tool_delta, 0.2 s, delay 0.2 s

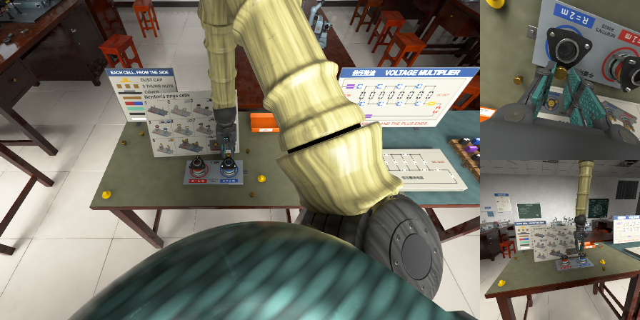R -54 750 600, 1 100 -1, -100 1 -1, 24. Base. Head -38 54. Camera 833, 0 81 59, 100 0 0

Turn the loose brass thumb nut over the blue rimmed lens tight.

R535495499500500500499 B500500501
